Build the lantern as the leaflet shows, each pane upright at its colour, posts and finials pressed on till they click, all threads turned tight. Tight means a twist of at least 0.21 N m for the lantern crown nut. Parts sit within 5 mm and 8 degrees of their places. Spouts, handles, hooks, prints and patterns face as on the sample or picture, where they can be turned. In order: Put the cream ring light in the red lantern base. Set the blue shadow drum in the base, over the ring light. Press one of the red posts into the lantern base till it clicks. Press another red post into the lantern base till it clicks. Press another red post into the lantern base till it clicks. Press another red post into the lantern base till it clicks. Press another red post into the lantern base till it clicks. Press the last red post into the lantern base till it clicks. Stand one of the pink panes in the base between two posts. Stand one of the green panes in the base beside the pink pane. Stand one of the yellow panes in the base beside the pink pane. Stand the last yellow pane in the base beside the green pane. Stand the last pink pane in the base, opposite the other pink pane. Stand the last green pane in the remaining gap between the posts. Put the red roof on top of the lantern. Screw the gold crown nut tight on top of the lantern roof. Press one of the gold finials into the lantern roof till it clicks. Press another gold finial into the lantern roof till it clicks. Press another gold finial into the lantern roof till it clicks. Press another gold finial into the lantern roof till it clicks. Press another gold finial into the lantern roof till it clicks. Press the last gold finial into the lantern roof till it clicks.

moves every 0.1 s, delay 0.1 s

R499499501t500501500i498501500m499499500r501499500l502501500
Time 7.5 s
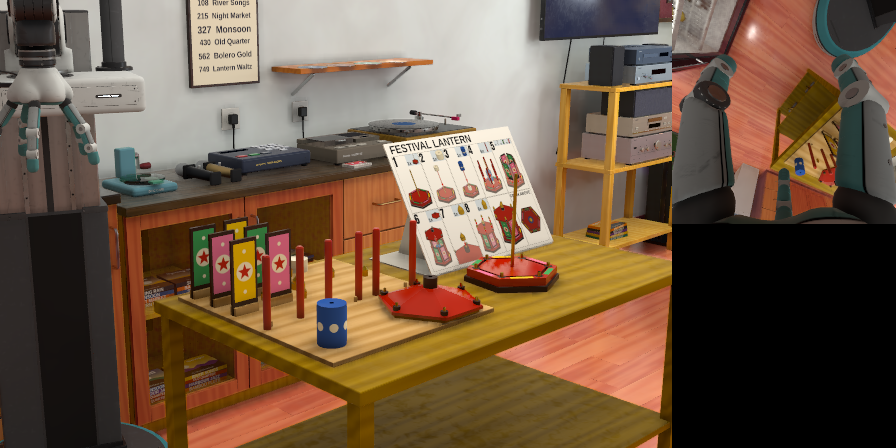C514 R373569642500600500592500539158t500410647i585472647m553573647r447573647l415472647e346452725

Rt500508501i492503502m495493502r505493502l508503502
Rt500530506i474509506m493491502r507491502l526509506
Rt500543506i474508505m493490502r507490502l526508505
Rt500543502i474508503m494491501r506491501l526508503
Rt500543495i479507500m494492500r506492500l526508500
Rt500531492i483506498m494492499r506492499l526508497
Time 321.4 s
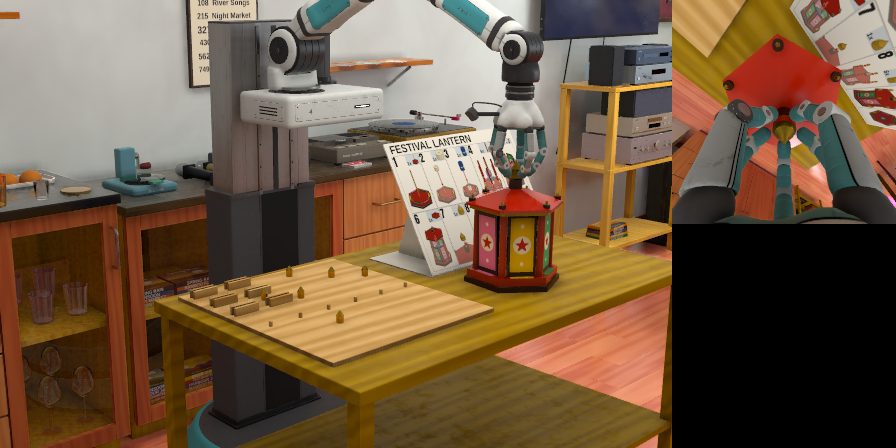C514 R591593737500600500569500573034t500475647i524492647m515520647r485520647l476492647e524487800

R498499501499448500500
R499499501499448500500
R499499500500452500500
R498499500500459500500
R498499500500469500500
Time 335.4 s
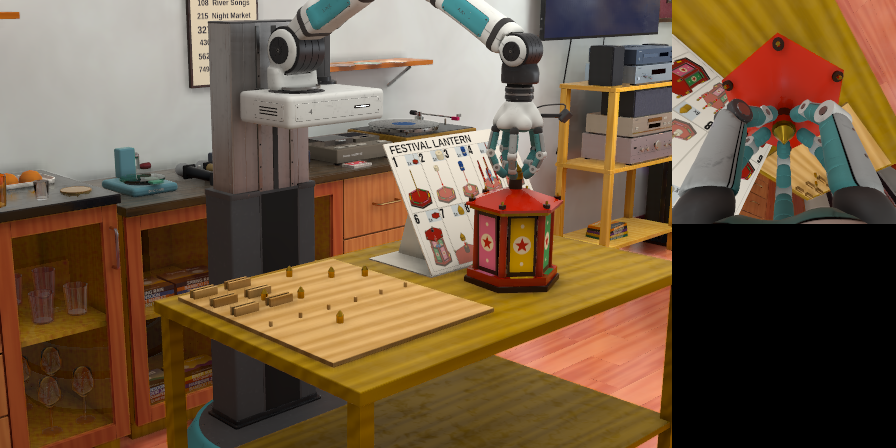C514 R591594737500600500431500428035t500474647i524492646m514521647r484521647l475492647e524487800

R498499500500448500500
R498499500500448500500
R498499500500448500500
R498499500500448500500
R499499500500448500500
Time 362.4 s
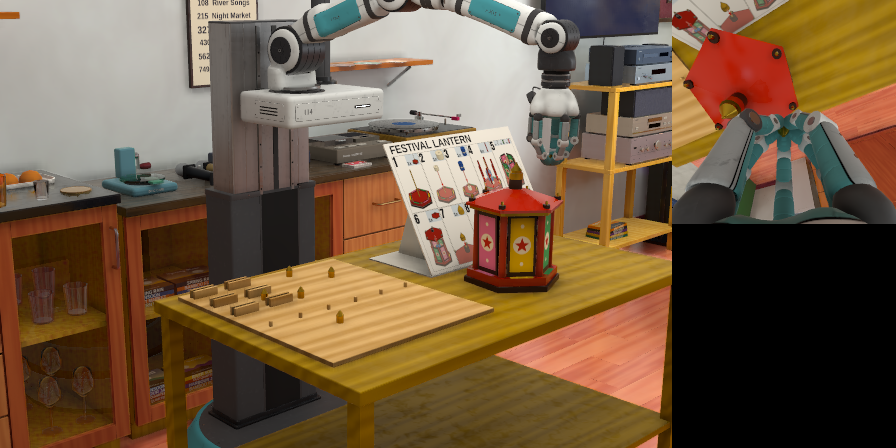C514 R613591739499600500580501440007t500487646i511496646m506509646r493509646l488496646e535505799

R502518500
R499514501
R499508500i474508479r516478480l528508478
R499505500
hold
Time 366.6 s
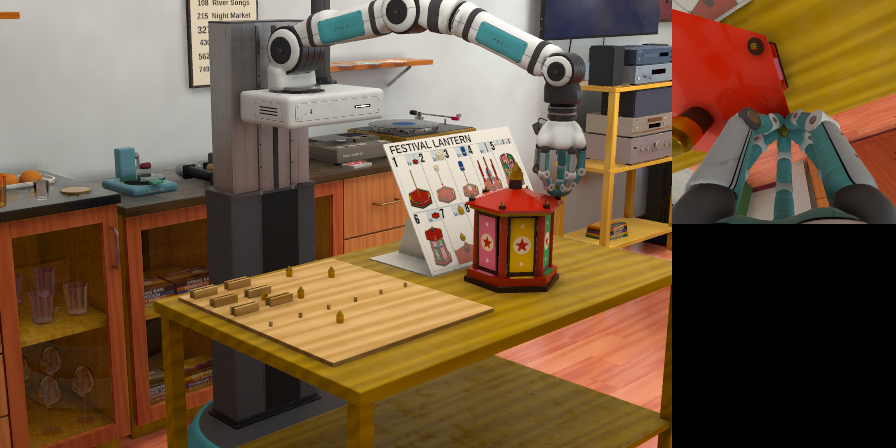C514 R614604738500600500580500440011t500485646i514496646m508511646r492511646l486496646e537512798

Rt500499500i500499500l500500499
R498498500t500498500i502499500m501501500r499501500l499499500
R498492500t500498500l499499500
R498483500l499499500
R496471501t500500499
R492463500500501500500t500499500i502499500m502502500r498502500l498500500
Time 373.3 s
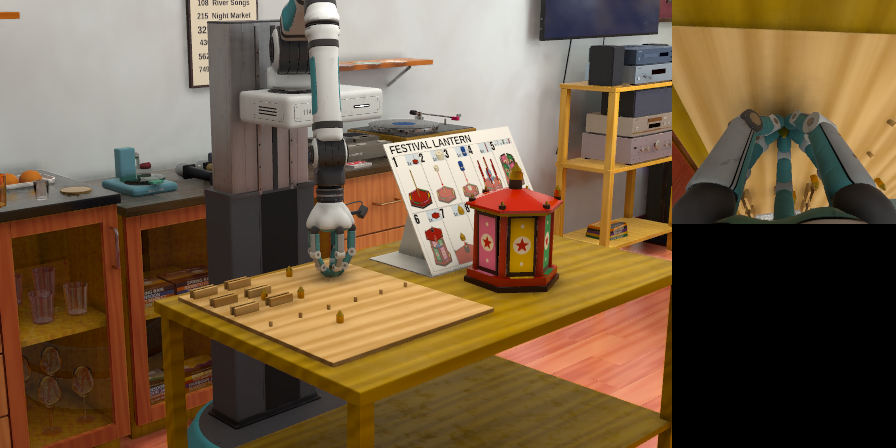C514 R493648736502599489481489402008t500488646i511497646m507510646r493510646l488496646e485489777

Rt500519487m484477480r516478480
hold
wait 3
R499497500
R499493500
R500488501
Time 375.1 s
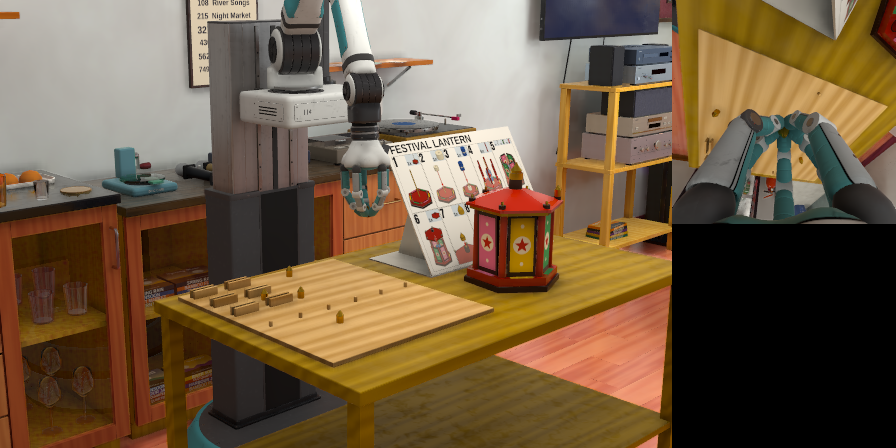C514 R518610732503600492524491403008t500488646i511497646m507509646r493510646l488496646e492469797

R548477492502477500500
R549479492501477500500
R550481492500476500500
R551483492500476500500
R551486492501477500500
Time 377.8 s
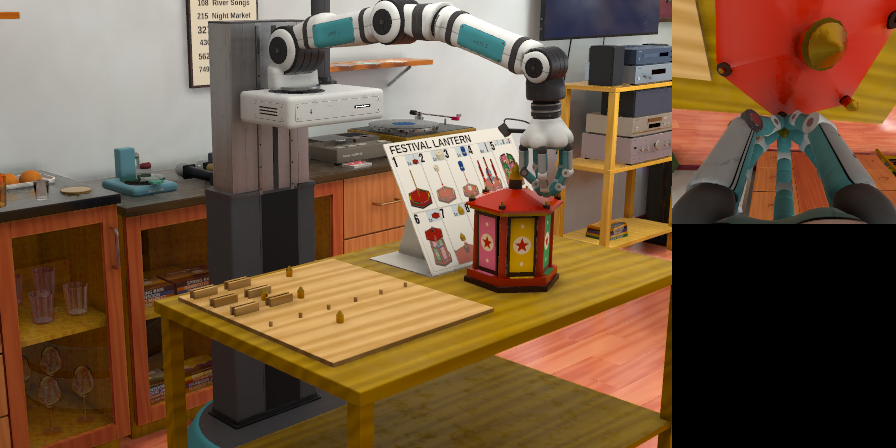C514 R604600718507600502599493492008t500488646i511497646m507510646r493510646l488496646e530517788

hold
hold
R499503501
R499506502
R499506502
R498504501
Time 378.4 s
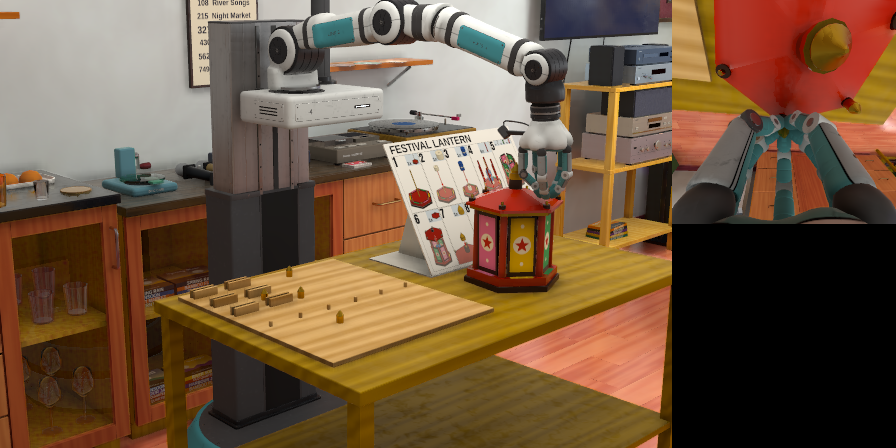C514 R604602718507600502599493492008t500488646i511497646m507510646r493510646l488496646e530517788

R498503500
R498503500
R498504501
R498503501
hold
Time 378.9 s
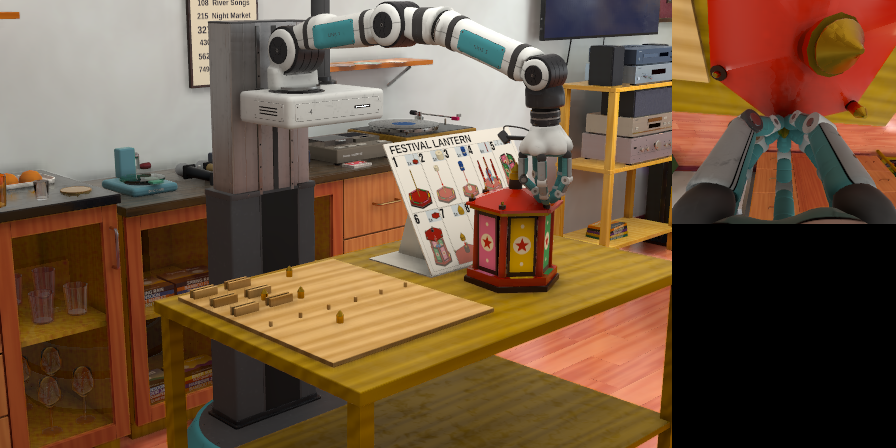C514 R604604718507600502599493492008t500488645i511497646m507510646r493510646l488496646e530518788

hold
R498506501
R498511501
R498515501
R498518501
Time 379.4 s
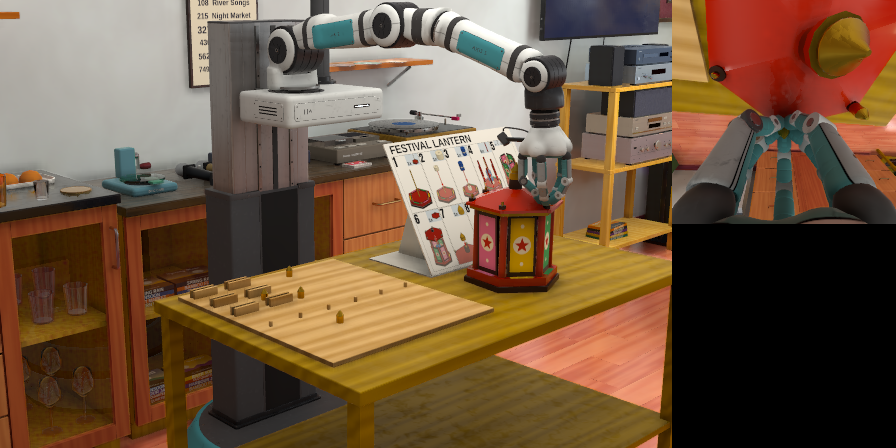C514 R604604718508600501599492492007t500488645i511496646m507509646r493510645l489496646e530520788

hold
R498516502
R498509502
R498502502
R498499502
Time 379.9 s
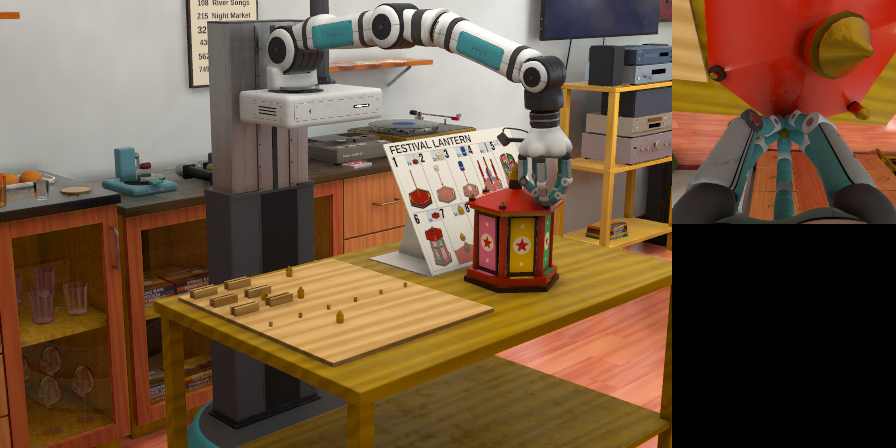C514 R604604718507600502599493492008t500488645i511496646m507509645r493510645l488496646e530520788

R498497502
R498496502
hold
hold
Rt500493499i505498500m503504500r497504500l495498500
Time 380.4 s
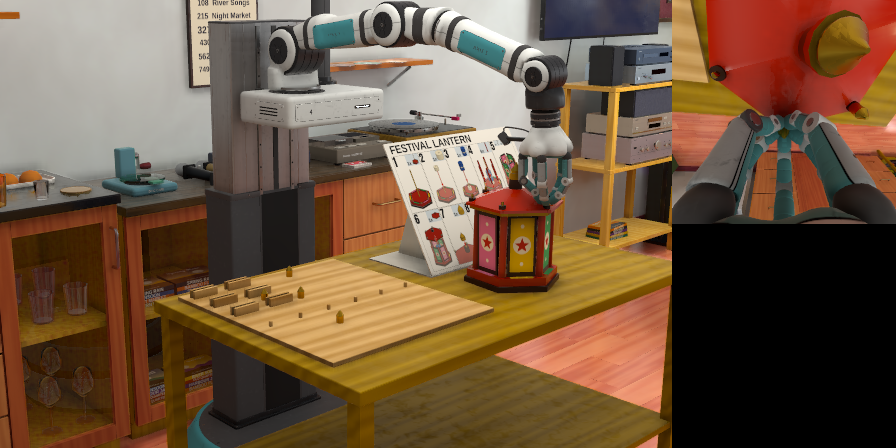C514 R604604718507600502599493492008t500488645i511496646m507509645r493510645l488496646e530518788

hold
Rt500493499m503504500r497505500l488496505
Rt500494500i505499500m503504500r498505500l488496505
R498499500t500498501i505499500m503504500r497505500l488496504
Rt500500502m503504501r498502501l488496504
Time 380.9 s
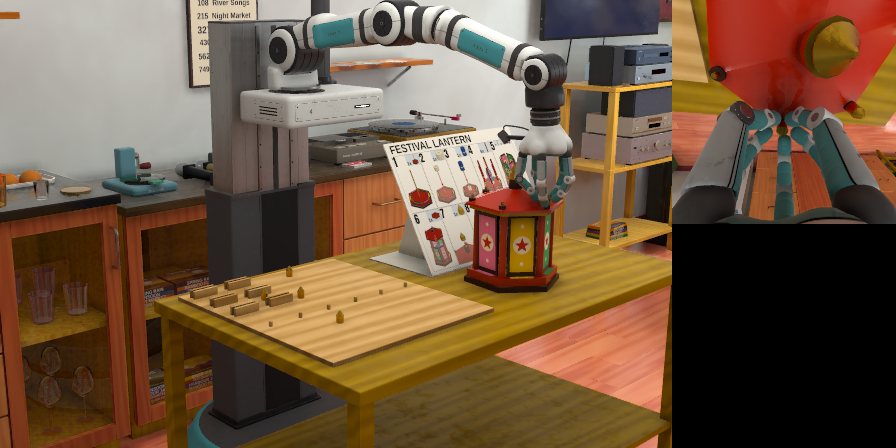C514 R604603718507600502599493492023t500479644i517494646m511515645r489516645l475492650e530518788

Ri502499501m502502501l488496503
Rl488496502
Rm500500501l487496502
Rl487496501
Rl487496501
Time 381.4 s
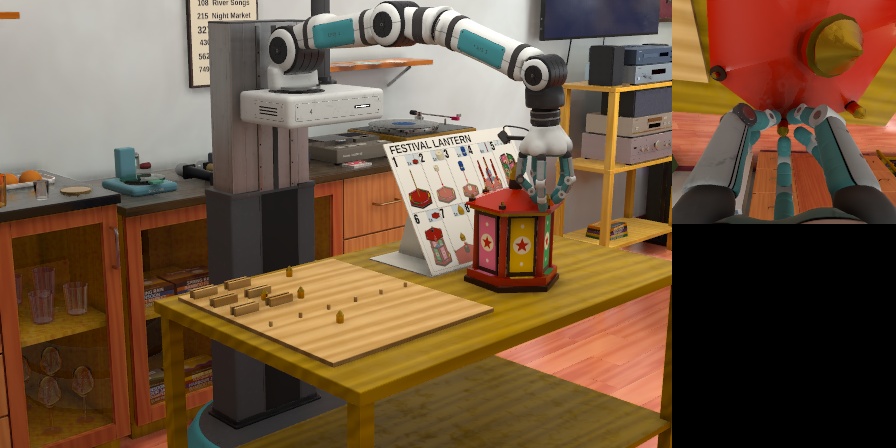C514 R604603718507600502599493492025t500480646i519493647m512517647r488517646l456486654e530518788

Rl487496500
R498498501l487496500
R498491501l487496499
R497484500l487496499
R493478500l488496498
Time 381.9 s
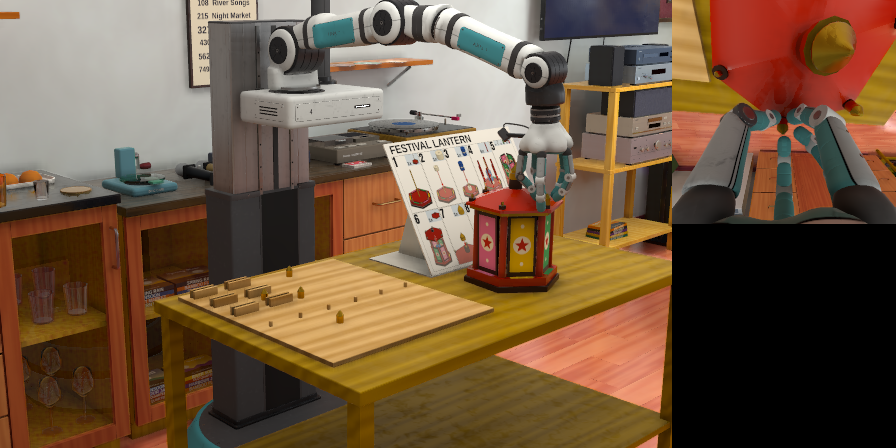C514 R604600718507600502599493492025t500480646i519493647m512517647r488517646l437480654e530516789

R487477499l490496498
R473482497500501500500l492497498
R458490495500502501500l492498498
R449497493500502501500l493498498
R446502493500502501500l495498498
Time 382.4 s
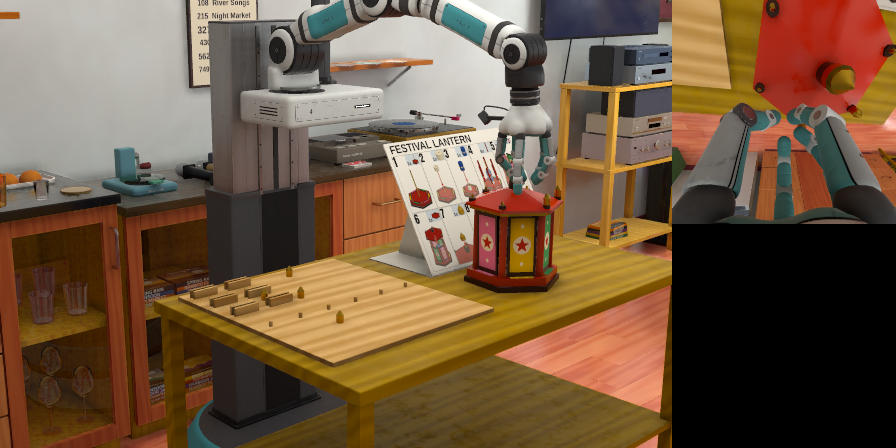C514 R587593716506600502599494489025t500480646i519493647m512517647r488517646l424475651e521498789

R446506493500502501500l495498498
R446508493500502502500l495498498
R446510493500502502500l495499497
R447511493500502501500l495499498
R447511493500502501500l495498497
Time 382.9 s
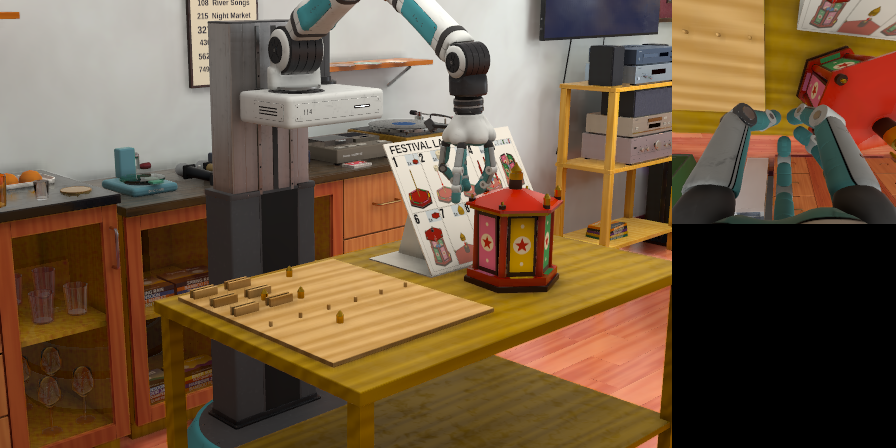C514 R558598711505600501599496486025t500480646i519493647m512517647r488517646l417473648e508487788

R447513493l493498497
R448514493500502501500l495498497
R449515494499502502500l496499498
R449516494
R449517494500502501500
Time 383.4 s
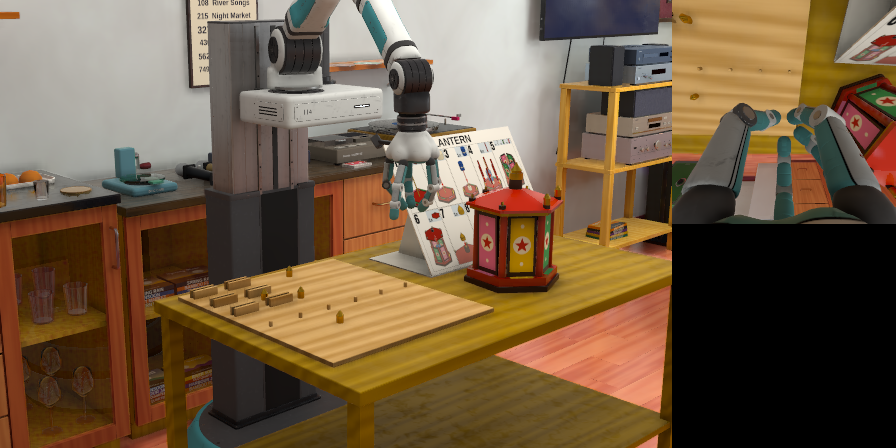C514 R530607707503600501598497483025t500480646i519493647m512517647r488517646l410471645e497484784

R449518493500502501500
R450519493499501501500
R451520494500502501500
R451522495500502502500
R452524494
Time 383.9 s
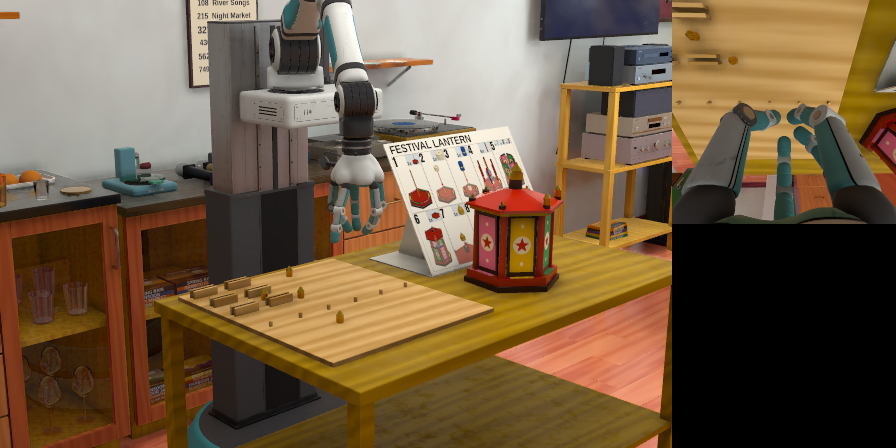C514 R502618703501600501598499479025t500480646i519493647m512517647r488517646l410471645e485488778

R454526494499501501500
R459527495
R465527497500501501500
R473525498
R482521498
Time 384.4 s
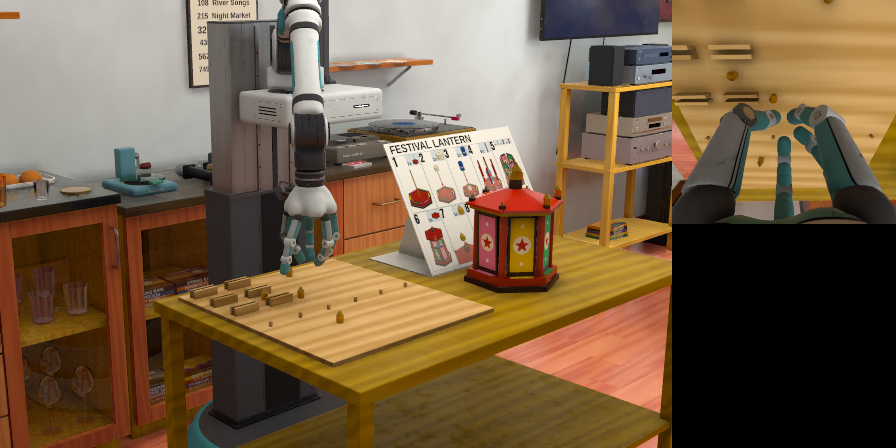C514 R481633701500600501598500478025t500480646i519493647m512517647r488517646l410471645e476498771

R490516500
R495512501499500500500
R498507501
R499504501
hold
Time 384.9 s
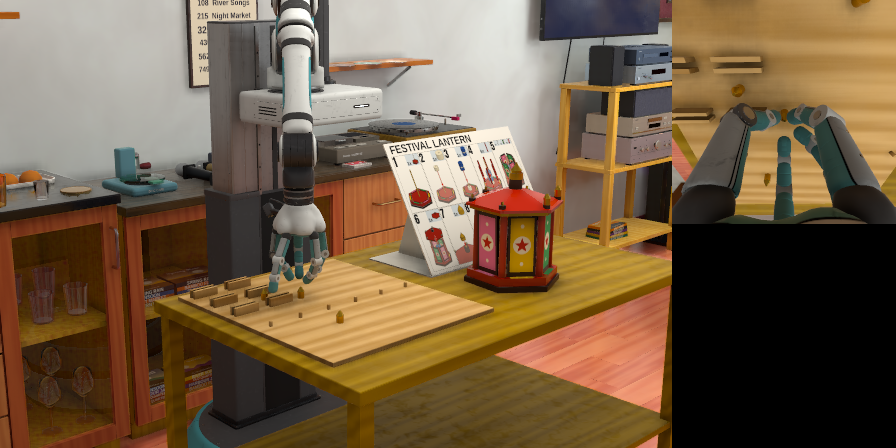C514 R478640700500600500598500478025t500480646i519493647m512517647r488517646l410471645e474502769

R500500501
hold
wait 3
R501498502
R502499502
hold
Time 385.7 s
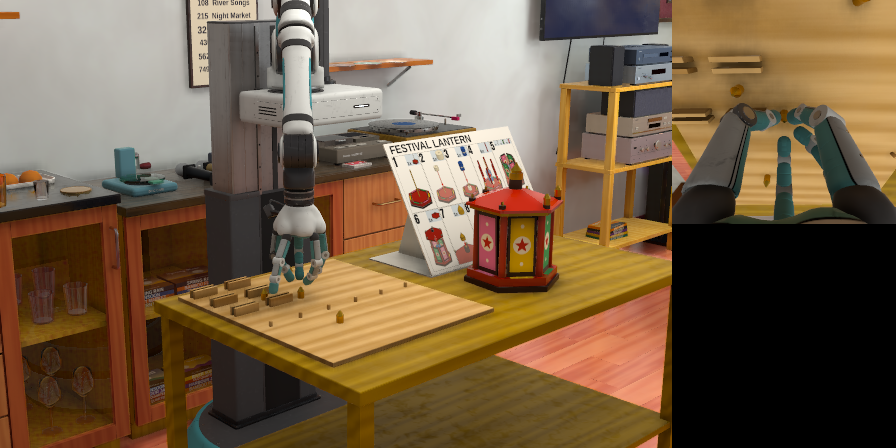C514 R478640700500600500598500478025t500480646i519493647m512517647r488517646l410471645e474502769

R500499501
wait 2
R500503501
R499508501
R499512501
R500513501
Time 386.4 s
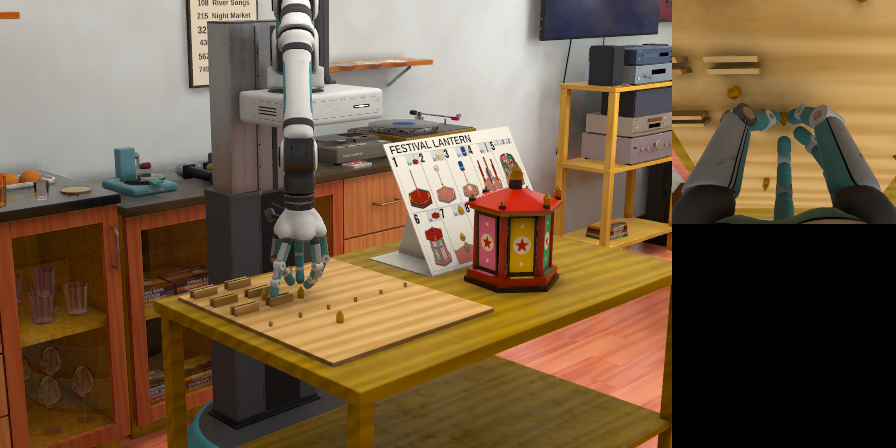C514 R478644700500600500598500478025t500480646i519493647m512517647r488517646l410471645e474505768

R500510501
R500507501
R500503501
hold
hold
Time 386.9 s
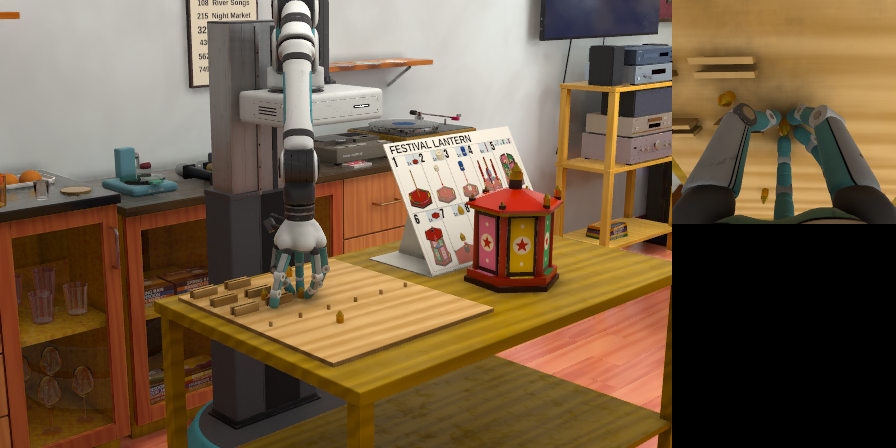C514 R478647700500600500598500478025t500480646i519493647m512517647r488517646l410471645e474508767

R500500501i498501500m499498500l506502502
Rt500504501i495502500m497496500r502497501l509503502
Ri495502500m497496500
Rt500505500i494502500m497495500r503496500l505501500
Rt500506500i494502500m496495500r503495500l504501500
Rt500506500i494502500m496495500r503495500l504501500
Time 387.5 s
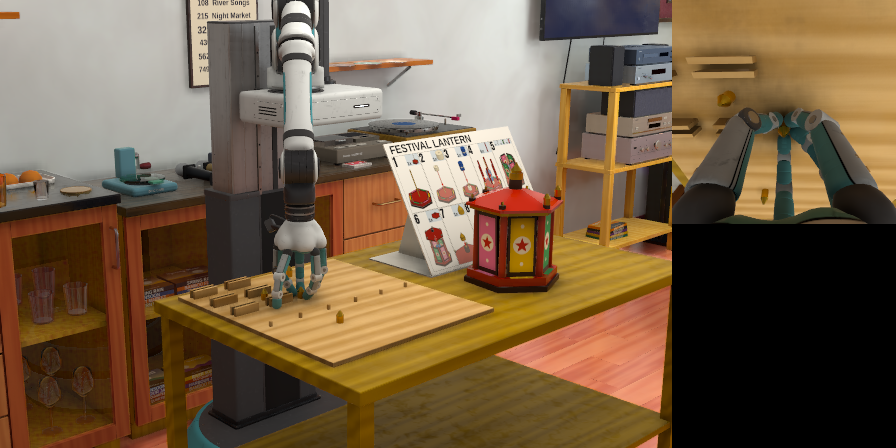C514 R478648700500600500598500478014t500486647i513496647m509511647r491513647l420474647e474508767

R500498501t500506500i494502500m496495500r503495500l504501500
Rt500500499i498501499m499499499r501499499l504501500
Rl504501499
Rl504501500
R499498501l504502500
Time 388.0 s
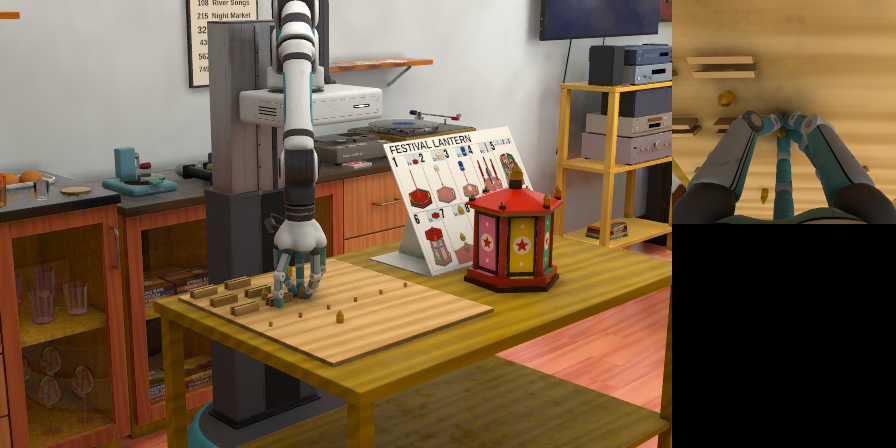C514 R478648700500600500598500478012t500486647i511496648m507511648r491512648l427476647e474508767

R499496502l505502500
R500493502
R501489501l504501500
R504480502l505501500
R508472505500499500500l505502500
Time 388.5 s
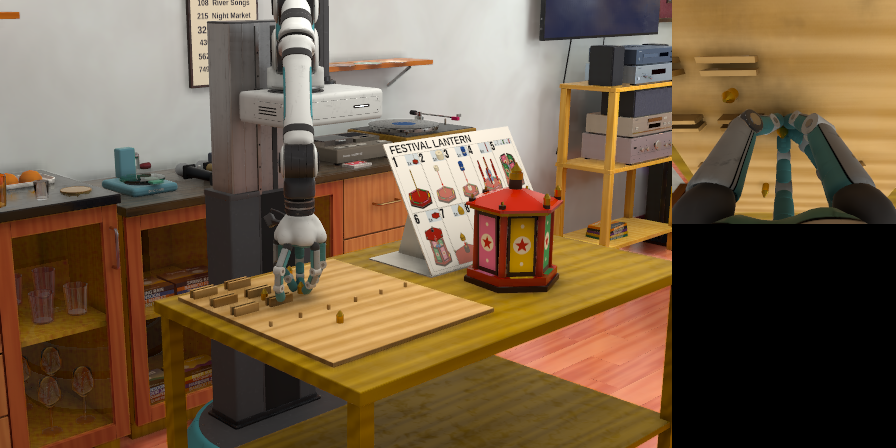C514 R479643700500600500597500478012t500486647i511496648m507511647r491512647l433478647e475504768

R518466510500496500500l505502500
R529463514500494500500l505502500
R536463517500493500500l505502500
R539466519500492500500l505501500
R541469520501492500500l505501500
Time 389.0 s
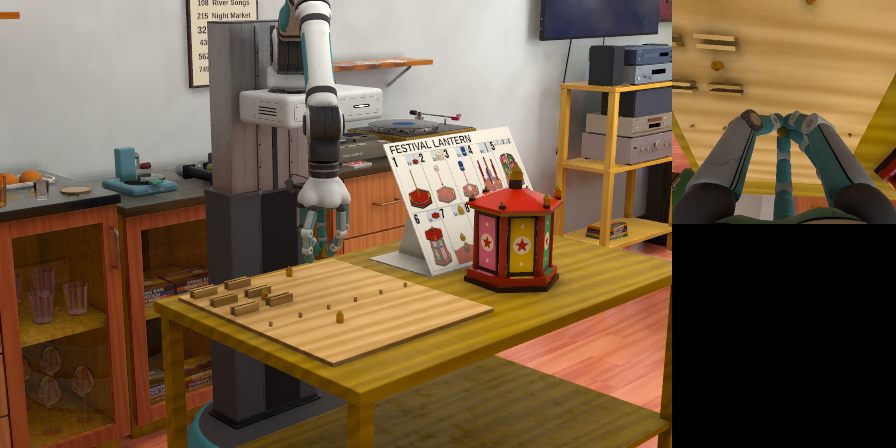C514 R495624708500600499599500489012t500486647i511496648m507511647r491512647l441481647e482487778

R542471521501492500500l505501500
R542472521500492500500l505502500
R543473521500492500500l505502500
R544475521501492499500l505502500
R544477521501492499500l505502500
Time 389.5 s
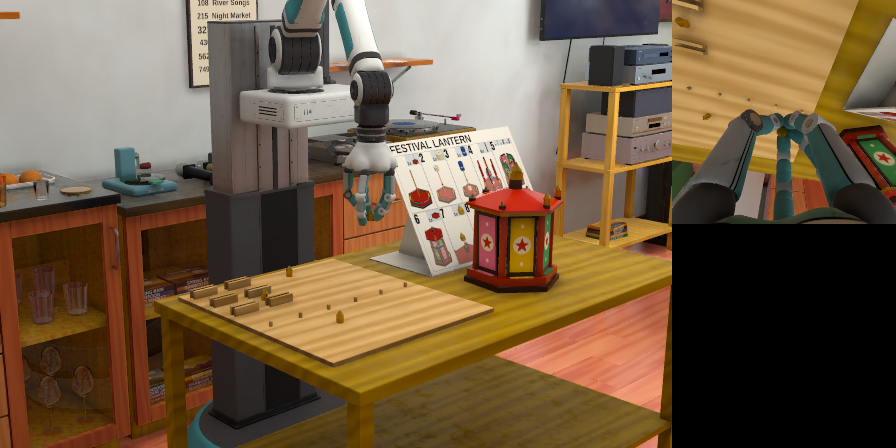C514 R519609719500600500600500504012t500486647i511496648m507511647r491512647l448483647e493477789

R544478522500492500500l505502500
R545478522500492500500l505502500
R545480522500493499500l505501500
R545481521500493499500l505501500
R546482522501492500500l505501500
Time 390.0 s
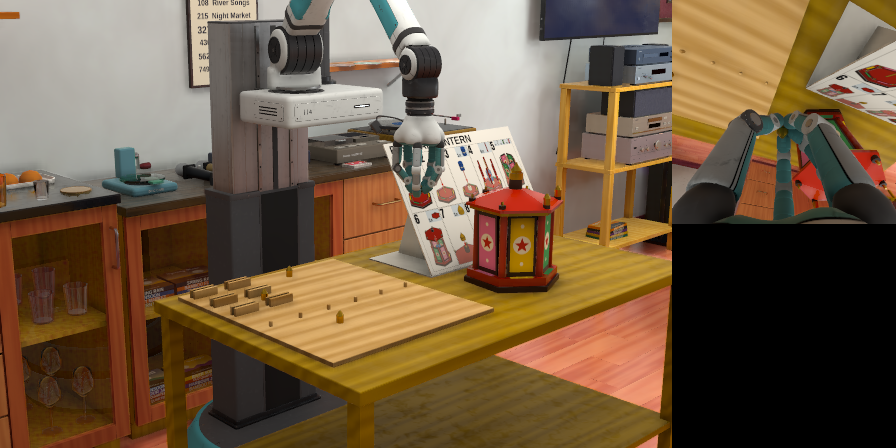C514 R544598731500600500598500519012t500486647i511496648m507511647r491512647l454485647e502472799

R546483522501492500500l505502500
R546485522500492499500l505502500
R546486522500492499500l505502500
R547488523500492500500l505502500
R547490523501492500500l505502500
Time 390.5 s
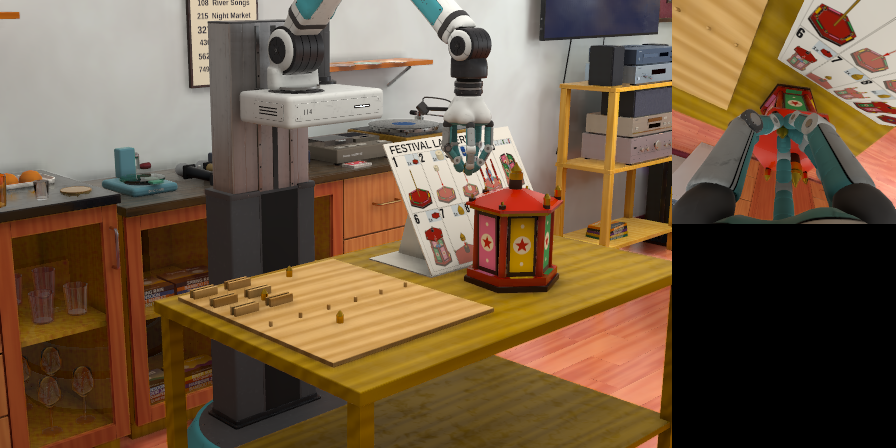C514 R571590743499600500594501534012t500486647i511496648m507511647r491512647l462488647e512472806

R547493523501492499500l505502500
R547498522500493499500l505501500
R544504521500494499500l505501500
R538510519500496499500l505501500
R528515514500498499500l505502500
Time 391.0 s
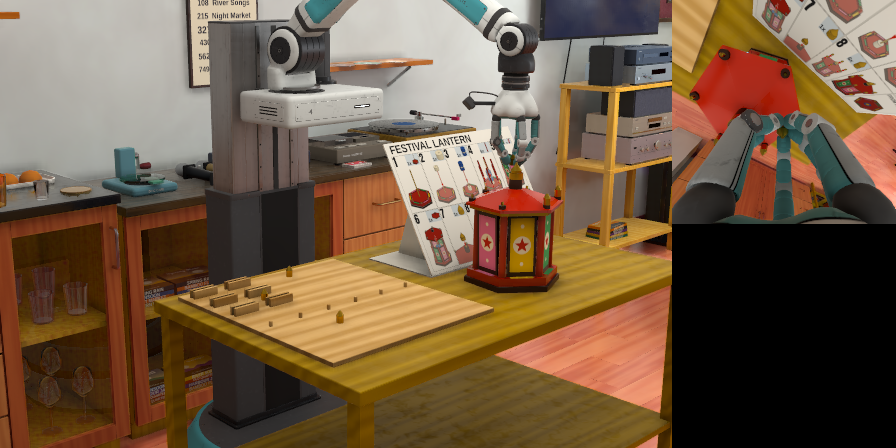C514 R596591755500600500589500545012t500486647i511496648m507511647r491512647l469490647e524480809

R517518509l505502500
R508516504l505502500
R503512502l505502500
R500508501l505502500
R499504500l505502500
